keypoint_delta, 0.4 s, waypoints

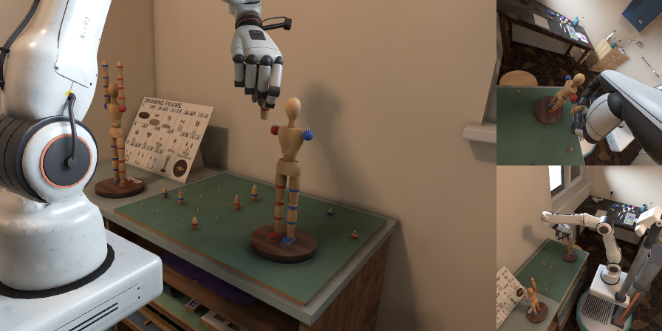R 40 109 829, 1 100 0, 24 0 -97, 3, tips 24 48 154, 26 82 156, 9 64 89, -14 61 80, -31 59 72. Base. Camera 435, 1 29 96, 100 -4 0

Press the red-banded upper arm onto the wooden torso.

R524480448505500492495500500t501506498i501494498m500500500r500500500l501500500 B500500500
